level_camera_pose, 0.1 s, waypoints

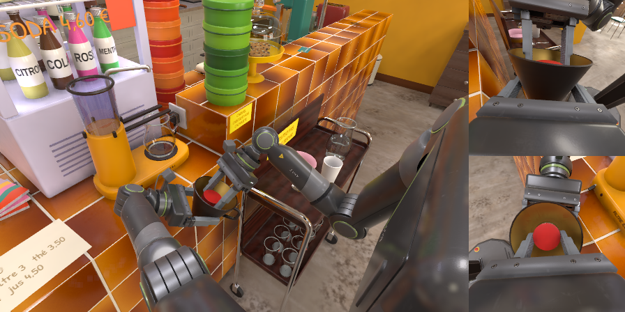R -33 555 514, -62 71 -32, -53 -9 84, 53. L -48 588 507, 84 43 33, 36 0 -93, 94. Camera 1472, 3 62 78, 100 -4 0
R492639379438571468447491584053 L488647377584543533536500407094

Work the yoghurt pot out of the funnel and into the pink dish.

R492638378432570478474505596044 L488647377583543535538501407084
